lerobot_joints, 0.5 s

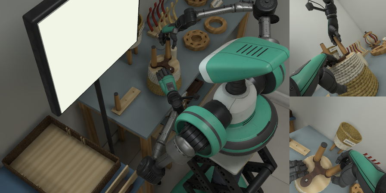R joints 130 56 -121 112 84 -54 51, 522 -175 238, -5 8 -100, 99 16 -3, 42, tips 15 18 124, 21 74 125, 4 76 125, -13 75 122, -27 78 110. L joints 29 32 -68 121 138 44 -102, 441 -79 115, 63 -42 -65, -59 28 -76, 78, tips 15 0 124, 21 -93 126, 4 -93 125, -12 -94 121, -28 -95 107. Torso joints 275. Base. Camera -350 832 1506, 45 -43 -78, -72 -69 -4
{"right_j1.pos": 130.4, "right_j2.pos": 56.1, "right_j3.pos": -121.0, "right_j4.pos": 111.6, "right_j5.pos": 84.1, "right_j6.pos": -54.3, "right_j7.pos": 50.6, "right_grip.pos": 43, "right_thumb_x.pos": 14.8, "right_thumb_y.pos": 18.3, "right_thumb_z.pos": 124.5, "right_index_x.pos": 20.9, "right_index_y.pos": 74.3, "right_index_z.pos": 125.0, "right_middle_x.pos": 3.6, "right_middle_y.pos": 75.5, "right_middle_z.pos": 124.7, "right_ring_x.pos": -12.5, "right_ring_y.pos": 75.4, "right_ring_z.pos": 121.9, "right_little_x.pos": -27.5, "right_little_y.pos": 77.5, "right_little_z.pos": 109.7, "left_j1.pos": 28.8, "left_j2.pos": 32.1, "left_j3.pos": -67.7, "left_j4.pos": 121.0, "left_j5.pos": 138.2, "left_j6.pos": 44.1, "left_j7.pos": -101.9, "left_grip.pos": 81, "left_thumb_x.pos": 15.2, "left_thumb_y.pos": -0.3, "left_thumb_z.pos": 124.1, "left_index_x.pos": 21.0, "left_index_y.pos": -93.3, "left_index_z.pos": 125.8, "left_middle_x.pos": 4.0, "left_middle_y.pos": -93.4, "left_middle_z.pos": 125.2, "left_ring_x.pos": -12.3, "left_ring_y.pos": -93.7, "left_ring_z.pos": 121.3, "left_little_x.pos": -28.0, "left_little_y.pos": -95.4, "left_little_z.pos": 106.8, "t1.pos": 275.1, "forward.pos": 0.0, "left.pos": 0.0, "turn_left.pos": 0.0}

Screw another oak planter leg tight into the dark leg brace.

{"right_j1.pos": 102.2, "right_j2.pos": 55.1, "right_j3.pos": -99.5, "right_j4.pos": 77.8, "right_j5.pos": 143.1, "right_j6.pos": -65.7, "right_j7.pos": -17.4, "right_grip.pos": 44, "right_thumb_x.pos": 15.1, "right_thumb_y.pos": 18.6, "right_thumb_z.pos": 124.5, "right_index_x.pos": 20.9, "right_index_y.pos": 74.5, "right_index_z.pos": 125.0, "right_middle_x.pos": 3.6, "right_middle_y.pos": 75.4, "right_middle_z.pos": 124.7, "right_ring_x.pos": -12.5, "right_ring_y.pos": 75.5, "right_ring_z.pos": 121.9, "right_little_x.pos": -27.5, "right_little_y.pos": 77.7, "right_little_z.pos": 109.6, "left_j1.pos": 28.8, "left_j2.pos": 32.1, "left_j3.pos": -67.8, "left_j4.pos": 120.4, "left_j5.pos": 139.0, "left_j6.pos": 44.2, "left_j7.pos": -102.0, "left_grip.pos": 66, "left_thumb_x.pos": 15.2, "left_thumb_y.pos": 0.2, "left_thumb_z.pos": 124.7, "left_index_x.pos": 20.9, "left_index_y.pos": -92.3, "left_index_z.pos": 124.8, "left_middle_x.pos": 3.5, "left_middle_y.pos": -80.9, "left_middle_z.pos": 124.5, "left_ring_x.pos": -12.0, "left_ring_y.pos": -93.7, "left_ring_z.pos": 121.4, "left_little_x.pos": -28.0, "left_little_y.pos": -95.3, "left_little_z.pos": 106.8, "t1.pos": 276.0, "forward.pos": 0.0, "left.pos": 0.0, "turn_left.pos": 0.0}
